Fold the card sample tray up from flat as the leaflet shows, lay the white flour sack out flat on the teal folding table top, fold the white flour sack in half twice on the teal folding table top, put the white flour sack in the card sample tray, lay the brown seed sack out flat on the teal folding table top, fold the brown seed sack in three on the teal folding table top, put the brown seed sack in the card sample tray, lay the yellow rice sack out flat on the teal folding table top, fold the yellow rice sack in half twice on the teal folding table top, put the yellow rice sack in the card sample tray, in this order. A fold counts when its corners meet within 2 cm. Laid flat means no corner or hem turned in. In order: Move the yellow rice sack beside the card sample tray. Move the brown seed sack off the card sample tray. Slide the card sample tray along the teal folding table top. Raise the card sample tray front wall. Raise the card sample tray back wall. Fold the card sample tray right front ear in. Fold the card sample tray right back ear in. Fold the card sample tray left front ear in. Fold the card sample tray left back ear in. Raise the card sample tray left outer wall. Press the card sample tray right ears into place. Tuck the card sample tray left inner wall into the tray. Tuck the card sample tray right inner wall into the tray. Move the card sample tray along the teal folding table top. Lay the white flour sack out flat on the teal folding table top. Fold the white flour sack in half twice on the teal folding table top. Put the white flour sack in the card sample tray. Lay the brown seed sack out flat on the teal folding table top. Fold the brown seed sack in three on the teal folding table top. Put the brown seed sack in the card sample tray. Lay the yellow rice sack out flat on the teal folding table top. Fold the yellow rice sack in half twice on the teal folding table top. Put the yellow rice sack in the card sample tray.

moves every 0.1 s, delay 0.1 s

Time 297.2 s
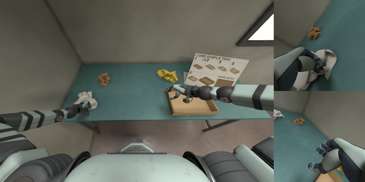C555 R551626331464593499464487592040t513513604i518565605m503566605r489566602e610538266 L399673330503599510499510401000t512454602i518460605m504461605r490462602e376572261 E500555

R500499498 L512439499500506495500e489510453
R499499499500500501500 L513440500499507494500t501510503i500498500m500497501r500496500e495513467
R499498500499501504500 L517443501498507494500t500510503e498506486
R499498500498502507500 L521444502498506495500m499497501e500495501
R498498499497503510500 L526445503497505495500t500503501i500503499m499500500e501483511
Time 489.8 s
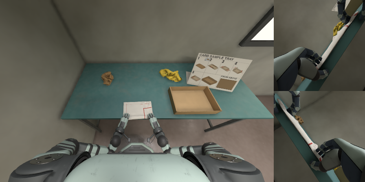C555 R524687313484572568472431567027t513520604i518560605m504559605r490558602e590633253 L478687312514573567473568432025t513477603i518440605m503439604r489442602e412635255 E500555

R500501497506502501500t500503500i500497500m500498500r500499500e491508489 L500501497t500497500i500503500m500500501r500502500e509508488
Rt500501500m500498500r500497500 Lt500492499i500505499m500502500r500503500
Rt499497501i500500501m499500500r500501500 L500501500501500500500t500490498i500506499m500503499r500504500
Rm500501500 Lt500503501i500502500m500502500r500498500
R500500499t499495501r500503500 Lt500505501
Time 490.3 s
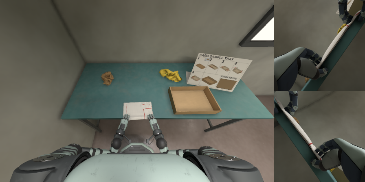C555 R524687312485566573474426562021t513524604i518558606m503557605r489556602e586637249 L478688311514566574475575438022t513475604i518441605m503441605r489444603e416639249 E500555

Rt500498500 Lt499506501i499502500r500497499
Rt500499500i499499499 L499500500t499503500r500499499
Rt500502500i499495499m500499500r500498500 Lt500497500i500504500m500503500r500503500
R500499499501500501500t500505500i500493499m500495500r500494500 L500500499t500494500i500507500m500506500r500504500
R499498498i500495500e500501494 L500499498t500494500r500504500e500501495
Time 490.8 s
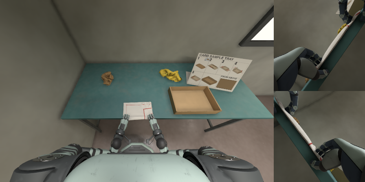C555 R524687312485566573474426562023t512522604i517557605m504558605r489557602e586637249 L478687311514566574475575438024t513478605i518441606m503442606r489443602e416639249 E500555

R499498497501500500500t500504500i500495500m500495500r500494500e500501492 L500499497501500499500t500497500i500508499m500507499r500505500e500501492
R500498497501500500500t500504500i500494500m500495500r500494500e501501493 L500499497t500500499i500510499m500507499r500505500e500501492
R500498497t500504500i500493500m500495500r500494500e500501494 L500499497501500500500i500509499m500507499r500505500e500501493
R500498497501500500500t500504500i500493499m500495499r500494500e500501494 L500499496501500500500t500501500m500507499r500505500e500501493
R500497497502500500500t500504500i500491499m500494499r500493499e500501493 L500499497i500503499m501507499r500505500e500501494
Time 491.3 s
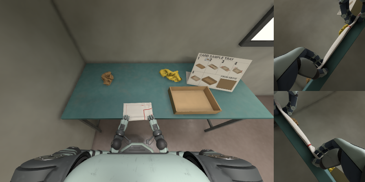C555 R524686311484565574475424560011t513527605i518552606m504551606r489549603e586637246 L478686310515564575476576440015t513476604i518448607m503448606r489450602e416639246 E500555

R500498497t500505500i500491499m500494500r500493499e500501493 L500499497t500501500m501507499r500505500e499501494
R500498498t500505500i500492499m500495500r501493499 L499499497500500500500i500501499m500507499r500505500e499501493
R500498498t500507499i499497498m500494499r501494499 L499498497t500499500i500503499m500503499r500504500e499501494
R500498498t500502499m500493499 L500498498t502482495i499511496m500506497e499500494
R500498498m500493499 L500498499t504467485i499519491m501510494e499500494
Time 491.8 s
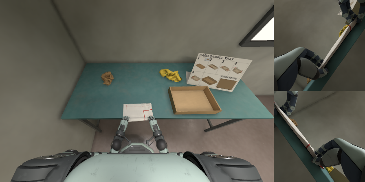C555 R524685310484564575475423559005t513529606i518547606m503546607r489541603e586637243 L479685309515564576476576440011t513476604i518451605m503453606r489457602e415640243 E500555

R500499498500500501500m500492498 L499498499t506460475i498524487m501513492r500502500
R500499499t501520493i500491497m501494496r500499500 L499500498500500500500t506465477i500524487m501513493
Rt504536482i499482492m501490493 Lt506466478
Rt506545470i498476486m502486490 Li499525487m500513493r501503499
Rt506543471 Lt505465477m500514493r501504499
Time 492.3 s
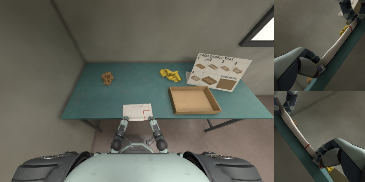C555 R524684310483563575475423559001t513531605i518545605m502544606r489540603e587637243 L479684309515563576477577440000t513467602i517454605m504455605r489457603e415640242 E500555

Rr502492496 Li499526486
Ri498476486 Lt506464476i498527485m501515492r500504499
Rm503485491
hold
R500500500 L499501500i498527485
R500488510500498500500 L499490510500501500500
R500474523500497500500 L499476523500503500500m502514492
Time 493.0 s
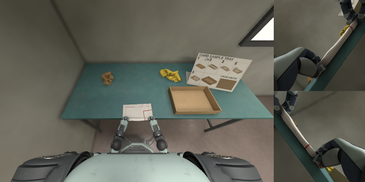C555 R524684310483563576475423559001t514531605i518545605m502544606r490539602e587637243 L479684309515563576477577440000t514467603i518454605m503457605r489459603e415639242 E500555

R500466532500496500500 L499466533500505500500t505463475i498528485
R500465533500495500500t506542471 L500465534499505501500m502514492
R500465533498496499500e518481521 L500465533498504501500t506462475m502515492
R500465533496497498500i498475486e516481520 L500465532496503502500i498528484
R500465533495497497500 L500465533495502503500t506461474
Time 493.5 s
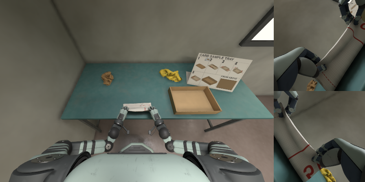C555 R524668326479565573471424559000t514532604i518546605m503543606r490538602e596628254 L478668325520565574472576441000t514468603i517455606m503458606r489459603e405632253 E500555

R499467533494497497500 L500467534494502503500i497528484e489480523
R499466532493498496500i498474485 L500465533493502503500m501515491e489478523
R499463528491498495500 L501463528491502504500e488474525
R499460521489498494500 L501460522489502506500e488470526
R498458516488499494500 L502457516488501507500e489464528
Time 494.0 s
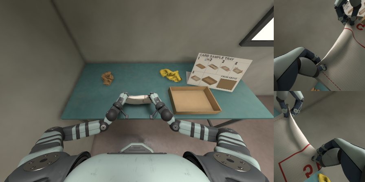C555 R523649344481575563463435567000t515533604i518547606m503542605r490536601e603615267 L478650343517575564465565432000t514468603i518456606m504458606r489459603e398620267 E500555

R498462511489499494500e508460526 L502461511489501506500e491460529
R499468508490499494500e504459526 L501468508490500505500e495460527
R500473507491500494500e499461526 L500472508491500505500e501463527
R501477506492500495500e495466524 L500476507492500504500e506468525
R501487503495500497500e495480515 L499487503495500503500t505460474e506481516
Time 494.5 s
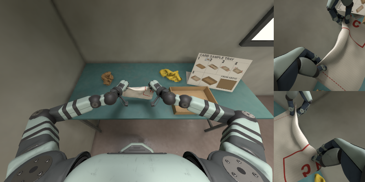C555 R523630351490587548457453577000t516533604i518546606m503542605r490536601e606595280 L479630350509587548459547422000t514468603i518456606m504458606r489459603e395600281 E500555

R501496500
R500500498 Lt505460473i496529483m501516490r502508496
hold
hold
hold
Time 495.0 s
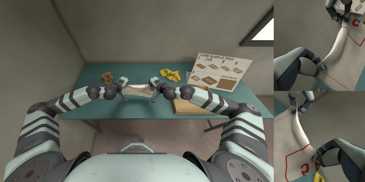C555 R523626352492590544456457579000t516533604i518546606m503542605r490536601e605589284 L478627351507590544458543420000t515467604i518454606m503457607r489462602e396595285 E500555

hold
hold
hold
hold
hold
